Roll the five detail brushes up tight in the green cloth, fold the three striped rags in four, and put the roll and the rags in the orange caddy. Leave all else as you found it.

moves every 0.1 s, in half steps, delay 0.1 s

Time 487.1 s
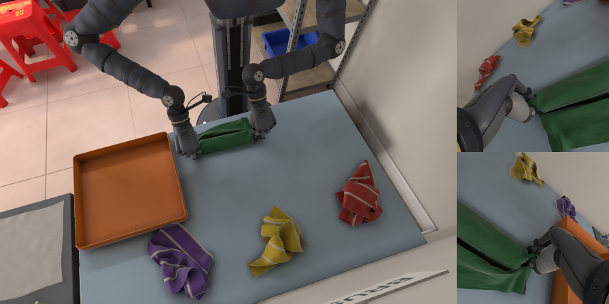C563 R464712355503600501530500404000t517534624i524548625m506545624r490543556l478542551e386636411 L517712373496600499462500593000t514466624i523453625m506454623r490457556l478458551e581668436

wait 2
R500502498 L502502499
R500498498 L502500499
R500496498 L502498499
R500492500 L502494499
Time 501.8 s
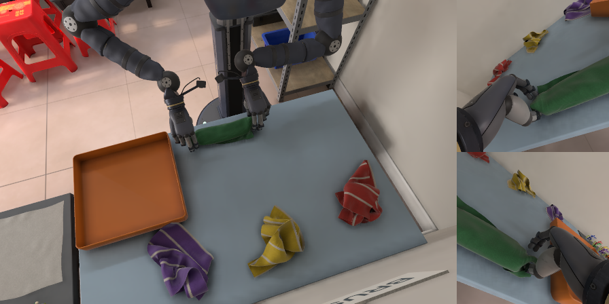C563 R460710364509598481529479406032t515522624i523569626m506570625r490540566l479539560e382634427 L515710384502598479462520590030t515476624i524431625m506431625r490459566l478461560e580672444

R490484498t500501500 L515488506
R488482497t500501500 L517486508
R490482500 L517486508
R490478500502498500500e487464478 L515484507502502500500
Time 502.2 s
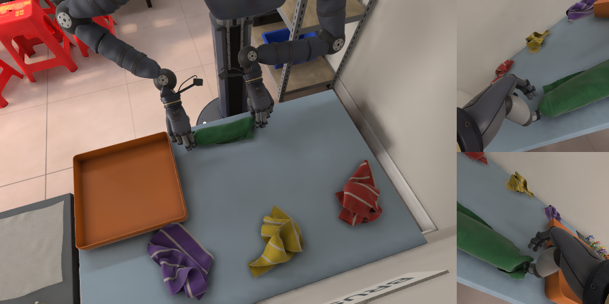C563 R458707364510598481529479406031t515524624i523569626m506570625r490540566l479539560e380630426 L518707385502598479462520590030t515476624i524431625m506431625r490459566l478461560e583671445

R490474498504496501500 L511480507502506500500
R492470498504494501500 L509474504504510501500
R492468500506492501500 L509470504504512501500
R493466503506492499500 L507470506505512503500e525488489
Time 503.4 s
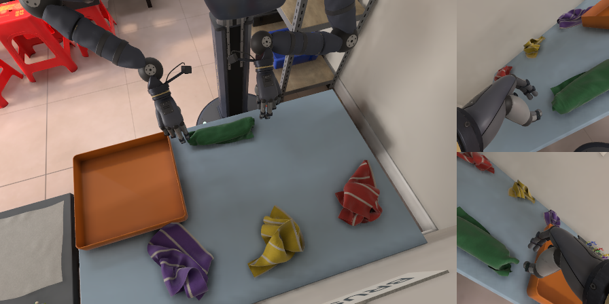C563 R454694364511599489537485408031t515524624i523569626m506570625r490540566l479539560e375606412 L521696388498599484474515596030t515476624i524431625m506431625r490459566l478461560e592667443

R499498496502500499500t500505500i500494500m500495500 L497502497502500500500t500495500i500505500m500505500
R500494492503498497500 L490502491504500501500
R499492485507498496500t500505500i500494500m500495500 L481500483506500499500t500496500i500505500m500505500
R501490480510498492500t500505500i500494500m500495500 L476500478506498499500t500496500i500505500m500505500
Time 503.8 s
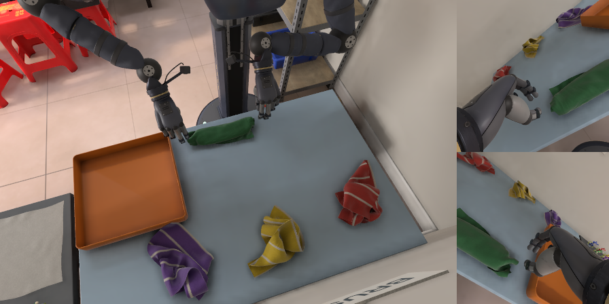C563 R454693363512599491538487408022t515528624i523564626m506565625r490540566l479539560e375605411 L520696387498599486474512596022t515472624i524435625m506435625r490459566l478461560e591668443

R502488476510498492500i500494500m500495500 L473502475508496500500t500496500i500505500m500505500
R500488475510498492500t499505500i500494500m500495500 L471502475509498498500t500496500i500505500m500506500
R500488475512498491500t499505500i500494500m500495500 L471502475509498498500t500496500i500505500m500506500e462498469
R500486475512498491500t500505500i500494500m500495500 L471502473508498500500t500496500i500505500m500506500
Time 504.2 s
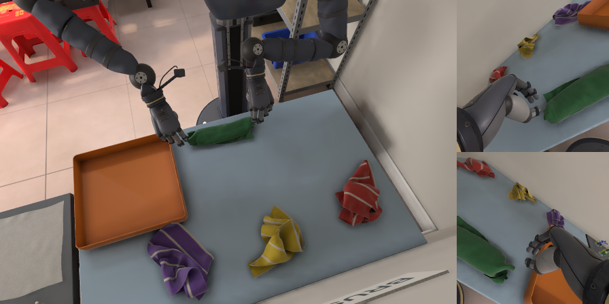C563 R454691358518598499538492408010t515533625i524557626m506559625r490540566l479539560e375600408 L514697381499600493473507596011t515467624i524440625m506441626r490459566l478461560e583669438

R502486476510498490500t500505500i500494500m500495500 L471502473508498500500t500496500i500505500m500506500
R501488478508498492500t500505500m500495500 L471504475508498500500t500496500i500505500m500506500
R502492484508498494500t500505500i500497499m500495500 L470506477508498500500t500496500i500505500
R500494490505500495500t500503500m500499500 L470508481506498501500t500496500
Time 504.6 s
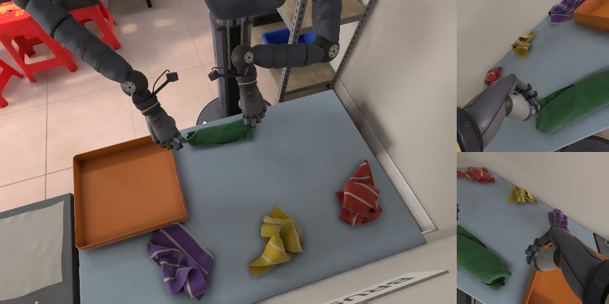C563 R455688354525597507539497408000t515539625i524551626m506553626r490540566l479539560e376598407 L508698376499600499471501596000t515463624i524446626m506448626r490459566l478461560e575668432

R499496494t501506498i499497499m500497499r500500499l500500499 L472510481504498501500t499495500
Rt501511496i498495498m500495497r500500497l500500497 L473514484504500501500t500499499i499502499m500501499
Rt502515494i498492497m499493496 L475514484504500501500t500494498i499504499m500503498r500500499l501500499e477492482
R501500502t501506497i499496498m500497498r500500497l501500497 L473514484504500501500t501489496i498506498m500505497r500500497l501500498e484486474
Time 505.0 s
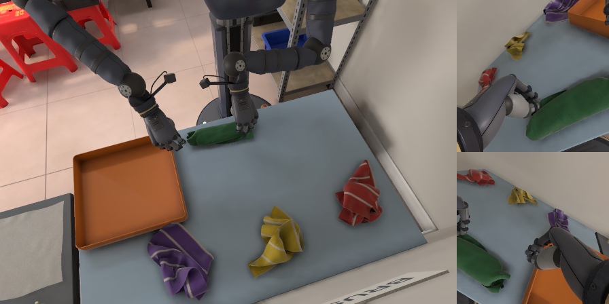C563 R455687352526596508539497408000t515543624i523550626m506551625r490540564l479540558e376598407 L501700372499600503470497595000t515460624i524449625m506450626r490459566l478461560e567668429

Rt501502499i500498499m500499500r500500497l501500498 L473514484503500503500t500496499i499502499m500502499l501500497e487482468
Rr500500497l500500498 L475514486503500503500r500500497e491482467
Rr500501498l500501498 L483514492504500501500r500500497l500500498e494484474
Rm500499499 L489514495l500499498e496490483
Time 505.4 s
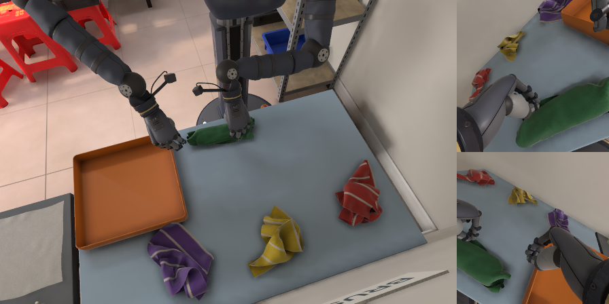C563 R455687353526596508539497408000t515542624i524550625m506551625r490540561l479540555e376598407 L496704369498600506470494595000t515459624i523450625m507450625r490460563l479461557e564664423

L495516497r500499498e500492490
Rt500503499 L498518500l500499499e506494493
Rl500500501 L500518502e508494494
L501518502e508496494
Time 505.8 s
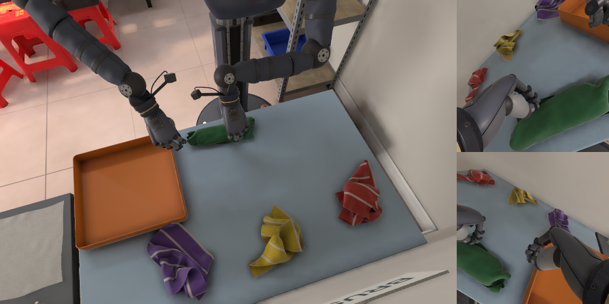C563 R455687353526596508539497408000t515542624i524550625m506551625r490541560l479541554e376598407 L494707369498600507470493595000t515459624i523449625m506450625r490459561l479460555e564662420

L501516502e505498497
L500514500t500494498i500504499m499505498
L500512502t501489496i499507498m499508497r500500499
L500508502t502485494i498509497m499509496r500499498l500499498
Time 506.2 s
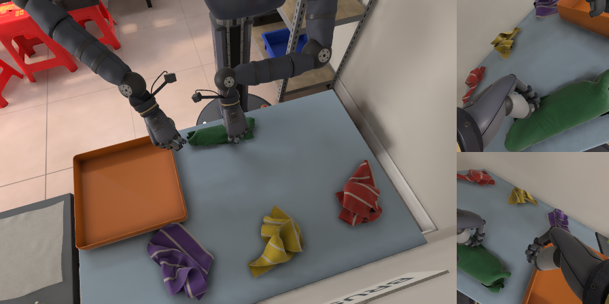C563 R455687353526596508539497408000t515542624i524550625m506551625r490541560l479541555e376598407 L494710369498600507470493595000t515458624i524450625m506451625r490459561l478460555e564661419

Lr500499497
L500502500l501499498
Lt501487495r500499497l500499498
hold
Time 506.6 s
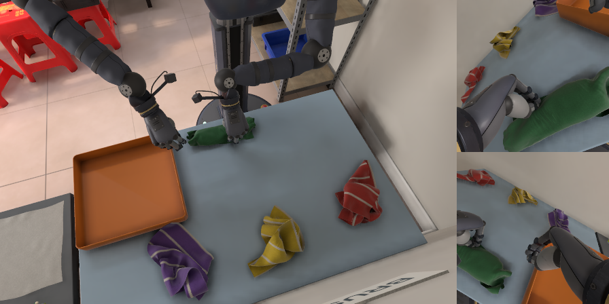C563 R455687353526596509539497408000t515542624i524550625m506551625r490541560l479541555e376598407 L494711369498600507470493595000t516457623i524451625m506453625r490458558l479459553e564662419

hold
hold
L502504500
L502506499
hold
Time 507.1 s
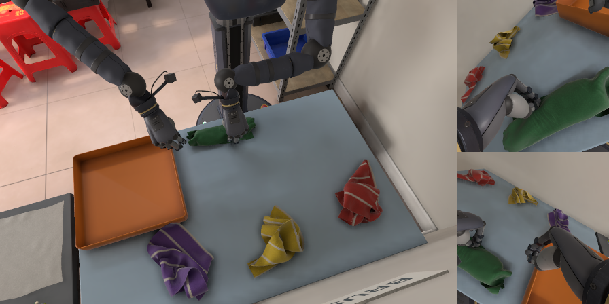C563 R455687353526596509539497408000t515542624i524550625m506551625r490541560l479541555e376598407 L494712369498600507470493595000t516457623i524451625m506453625r490457556l478458551e564662419

L500506500
hold
hold
L499504504t501493497i499501499m500501498r500500502l501501501
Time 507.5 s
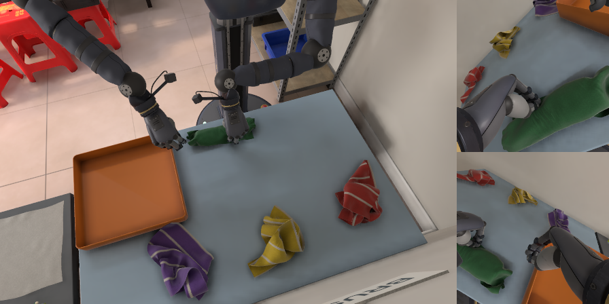C563 R455687353526596508539497408000t515542624i524550625m506551625r490541560l479541555e376598407 L494712369498600506470493595000t515457624i524452625m506454624r490457556l478458551e564662419

L499502506t500503499i501493500m500491500r500503504l501502505
L498502508t499511501i500490500m501488500r500502506l500501505
L498502510t499512501i500487500m501486501l500501504
L500502510t499512502i499487501m500490502r500500503
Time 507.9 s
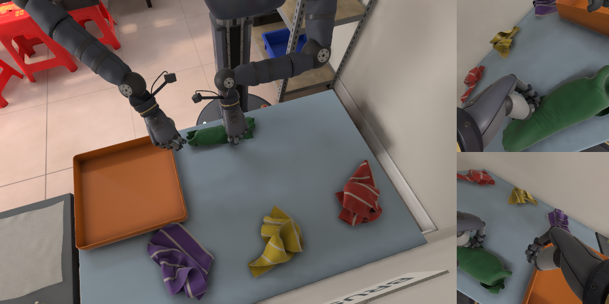C563 R455687353526596508539497408000t515542624i524550625m506551625r490541560l479541555e376598407 L494712370498600506470493595000t515459623i524447625m506447624r490460560l478460555e564662420

L500502508t500508501i500488501m499495501r500500502l500500502
L501502506t500506501i500491501m499497501r500500502
L499504506t500506501i500493501r500500502l500500502
L499504506r500500502
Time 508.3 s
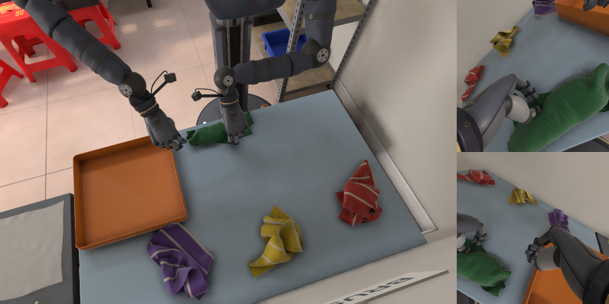C563 R455687353526596508539497408000t515542624i524550625m506551625r490541560l479541555e376598407 L494712371498600506471493595017t515469624i523436625m506438625r490460564l478460558e564663420

Lt501505501i501496501r500500502
Lt501497499i501498500m500501499r500500501l501501501
Lt501490497i500502499m500504498r500500498l501500499
Lt501484496i500505499m500507498r500500497l501500497
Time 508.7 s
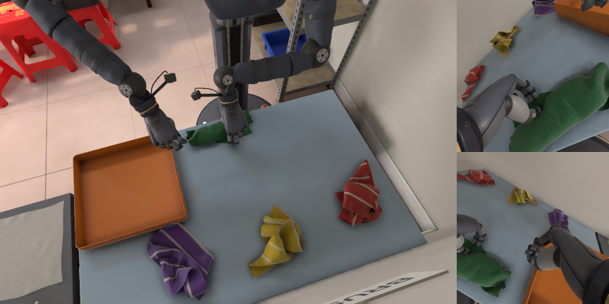C563 R455687353526596508539497408000t515542624i524550625m506551625r490541560l479541555e376598407 L494712372498600506471493595018t515469624i523435625m506438625r490460566l478460559e564663421

Lt501487496m500506498
Lr500500497
Lt500498500i500502500r500500497l500500498
Lt500503502i500499501m500499501l501500498
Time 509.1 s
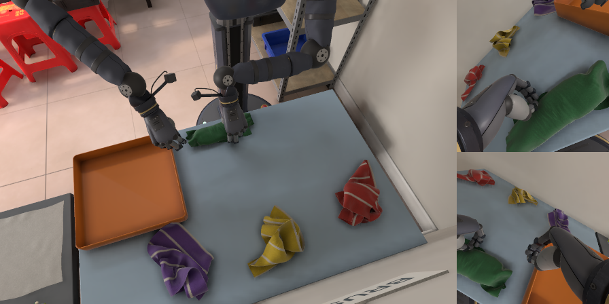C563 R455687353526596508539497408000t515542624i524550625m506551625r490541560l479541555e376598407 L494712372498600506470493595000t516455620i523440624m506444623r490460563l479460556e564663421

Lt499506503i500498501r500500497l500499498
Ll500499498
Lt499505502m500499501r499499498
Lt500503501r499499500
